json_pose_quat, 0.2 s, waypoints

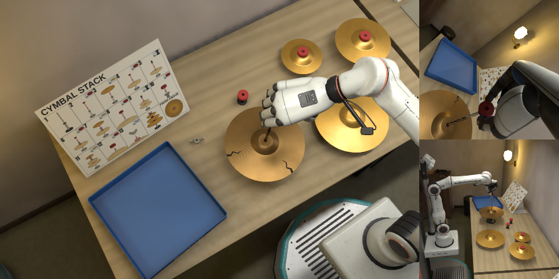R 525 193 305, 32 11 -94, 26 95 20, 19, tips 21 36 177, 22 91 178, 9 62 105, -14 57 93, -30 55 84. Camera 253 585 1335, 29 -20 -94, -55 -83 0
{"arm": {"position": [0.525, 0.193, 0.305], "rotation": [0.150, 0.144, 0.975, 0.081], "gripper": 0.019, "thumb": [0.021, 0.036, 0.177], "index": [0.022, 0.091, 0.178], "middle": [0.009, 0.062, 0.105], "ring": [-0.014, 0.057, 0.093], "little": [-0.030, 0.055, 0.084]}}

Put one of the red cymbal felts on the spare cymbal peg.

{"arm": {"position": [0.525, 0.192, 0.307], "rotation": [0.147, 0.149, 0.974, 0.083], "gripper": 0.004, "thumb": [0.022, 0.047, 0.175], "index": [0.023, 0.081, 0.175], "middle": [0.009, 0.062, 0.100], "ring": [-0.014, 0.057, 0.089], "little": [-0.029, 0.056, 0.080]}}
